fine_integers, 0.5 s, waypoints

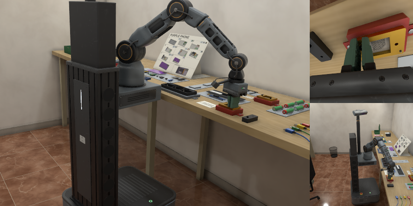R 241 -485 42, -1 0 -100, 27 96 0, 7. Base. Camera -895 -1142 422, 67 68 -29, 72 -69 4
24096,-48477,4244,-4236,-31080,47,686,0,0,0

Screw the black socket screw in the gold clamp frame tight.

24096,-48481,4232,-20086,-24091,19,0,-2,0,1
